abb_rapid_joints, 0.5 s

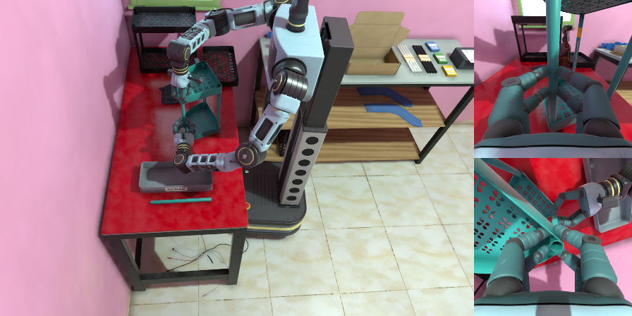R joints 76 0 -75 75 72 -100 -1, 462 68 274, 0 0 -100, 30 95 0, 0, tips 17 -8 129, 19 8 130, -19 8 130, -19 -12 130. L joints 21 28 -39 58 138 -71 -28, 463 77 130, 10 -99 1, -99 -10 -1, 8, tips 19 12 130, 19 -12 131, -19 -12 130, -19 12 130. Torso joints 760. Base. Camera 269 1124 1266, -3 -61 -79, -100 -3 6
T_ROB_R: MoveAbsJ [75.8,0.1,-74.8,75.0,72.0,-100.2,-1.1], vmax, fine, tool0;
T_ROB_R: g_MoveTo 0.0;
T_ROB_R: Set_thumb [17.2,-8.1,129.4];
T_ROB_R: Set_index [18.6,8.0,130.3];
T_ROB_R: Set_middle [-18.6,7.6,130.0];
T_ROB_R: Set_ring [-18.6,-12.4,129.6];
T_ROB_L: MoveAbsJ [20.7,27.7,-39.2,58.4,138.4,-71.3,-28.0], vmax, fine, tool0;
T_ROB_L: g_MoveTo 7.7;
T_ROB_L: Set_thumb [19.1,11.7,129.9];
T_ROB_L: Set_index [18.6,-12.2,130.8];
T_ROB_L: Set_middle [-18.6,-12.0,130.4];
T_ROB_L: Set_ring [-18.6,11.9,130.5];
Set_torso [759.9];
Set_base [0.0,0.0,0.0];

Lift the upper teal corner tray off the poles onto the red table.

T_ROB_R: MoveAbsJ [77.3,-0.6,-73.7,74.1,73.3,-102.1,-1.8], vmax, fine, tool0;
T_ROB_R: Set_thumb [18.5,18.7,111.5];
T_ROB_R: Set_index [18.6,-32.8,95.4];
T_ROB_R: Set_middle [-18.6,-32.2,95.2];
T_ROB_R: Set_ring [-18.6,27.5,98.6];
T_ROB_L: MoveAbsJ [21.0,26.9,-39.5,56.1,138.0,-71.9,-28.9], vmax, fine, tool0;
T_ROB_L: g_MoveTo 0.0;
T_ROB_L: Set_thumb [18.6,-17.3,110.8];
T_ROB_L: Set_index [18.6,30.9,95.2];
T_ROB_L: Set_middle [-18.6,29.9,96.1];
T_ROB_L: Set_ring [-18.6,-29.3,97.1];
Set_base [-0.1,0.1,0.0];
